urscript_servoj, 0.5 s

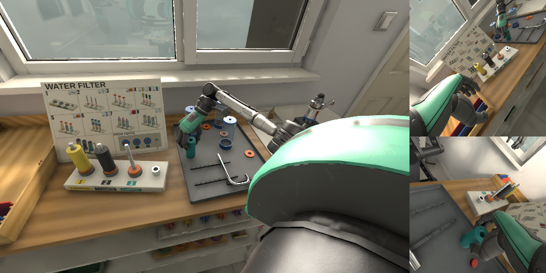R joints 37 55 -23 69 94 -90 -85, 478 -407 69, 0 -1 -100, 16 99 -1, 31, tips 15 25 124, 24 71 125, 5 70 125, -10 40 61, -21 40 55. L joints -51 124 57 105 118 -47 -16, 496 154 262, -1 0 -100, -58 81 0, 50, tips 15 -14 124, 21 -79 125, 4 -79 125, -12 -80 122, -27 -82 109. Torso joints 296. Base. Head -45 37. Camera 93 -62 542, 52 -57 -64, -71 -70 5
servoj([0.6520, 0.9626, -0.3940, 1.1965, 1.6451, -1.5675, -1.4898]) # right
rq_move(173) # right
set_thumb([0.015, 0.025, 0.124]) # right
set_index([0.024, 0.071, 0.125]) # right
set_middle([0.005, 0.070, 0.125]) # right
set_ring([-0.010, 0.040, 0.061]) # right
set_little([-0.021, 0.040, 0.055]) # right
servoj([-0.8901, 2.1607, 1.0035, 1.8407, 2.0516, -0.8218, -0.2803]) # left
rq_move(123) # left
set_thumb([0.015, -0.014, 0.124]) # left
set_index([0.021, -0.079, 0.125]) # left
set_middle([0.004, -0.079, 0.125]) # left
set_ring([-0.012, -0.080, 0.122]) # left
set_little([-0.027, -0.082, 0.109]) # left
set_torso([0.296])
set_base([0.000, 0.000, 0.0000])
set_head([-0.7923, 0.6431])

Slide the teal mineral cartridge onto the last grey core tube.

servoj([0.6765, 0.9793, -0.3844, 1.2293, 1.6553, -1.6058, -1.4547]) # right
rq_move(212) # right
set_thumb([0.018, 0.058, 0.112]) # right
set_index([0.022, 0.052, 0.120]) # right
set_middle([0.005, 0.053, 0.119]) # right
set_ring([-0.011, 0.042, 0.056]) # right
set_little([-0.021, 0.041, 0.051]) # right
servoj([-0.8900, 2.1597, 1.0033, 1.8414, 2.0515, -0.8218, -0.2805]) # left
rq_move(122) # left
set_middle([0.004, -0.080, 0.125]) # left
set_base([0.000, 0.000, 0.0001])
